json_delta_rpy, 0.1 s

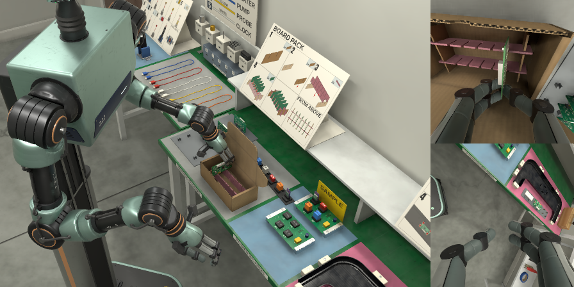R 440 -216 291, 47 15 -87, 89 -8 46, 20, tips 0 -19 145, 12 18 146, -12 18 146. L 351 358 85, 35 19 -92, -74 66 -14, 0, tips 0 8 145, 12 -6 147, -12 -7 146. Base. Camera 656 -916 1341, -20 72 -67, 96 26 0

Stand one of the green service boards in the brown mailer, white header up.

{"left": {"position": {"x": -0.3, "y": 0.2, "z": -2.2}}}
